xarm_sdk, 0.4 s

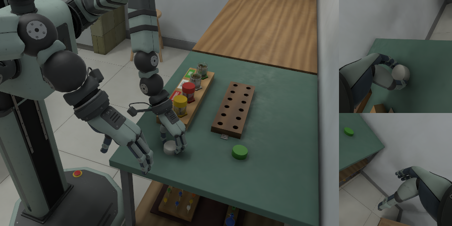R 492 -265 231, 0 0 -100, 100 0 0, 81, tips 13 -10 103, 18 89 104, 3 90 105, -11 90 102. L 494 5 17, 0 0 -100, -94 35 0, 40, tips 13 -12 104, 20 -65 105, 5 -65 105, -8 -34 54. Base. Camera 713 -635 667, -27 75 -61, 93 36 3
right.set_servo_cartesian([491.9, -265.4, 231.0, -179.9, -0.1, 90.0])
right.set_gripper_position(850)
right.move_thumb(12.5, -10.3, 103.3)
right.move_index(17.8, 89.0, 104.3)
right.move_middle(3.3, 89.6, 105.3)
right.move_ring(-10.6, 89.9, 102.2)
left.set_servo_cartesian([494.1, 5.0, 17.3, 179.9, -0.3, -110.7])
left.set_gripper_position(421)
left.move_thumb(12.6, -12.2, 104.5)
left.move_index(20.0, -64.7, 105.3)
left.move_middle(5.0, -64.8, 104.9)
left.move_ring(-8.5, -34.1, 54.0)
base.move(0.0, 0.0, 0.0)

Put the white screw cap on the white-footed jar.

right.set_servo_cartesian([492.4, -265.4, 230.8, -179.9, -0.1, 90.0])
left.set_servo_cartesian([493.1, 19.4, 49.6, 179.7, -0.2, -106.3])
left.set_gripper_position(256)
left.move_thumb(15.5, -45.8, 94.0)
left.move_index(18.0, -46.7, 101.1)
left.move_middle(5.0, -47.7, 99.9)
left.move_ring(-8.5, -34.1, 50.8)
base.move(0.0, 0.2, 0.0)
